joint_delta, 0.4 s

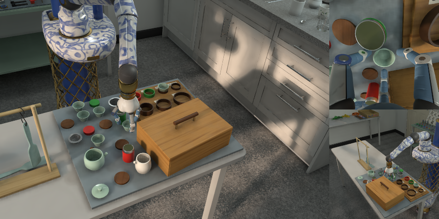R joints -30 68 -35 80 46 47 -75, 599 76 48, 0 0 -100, 58 82 0, 66, tips 0 -41 146, 35 20 147, -35 20 146. Torso joints 591. Base. Camera 1551 -264 979, -68 36 -64, 43 90 6

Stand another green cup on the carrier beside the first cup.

R501503502499501497499501t500500500i500500500m500500500
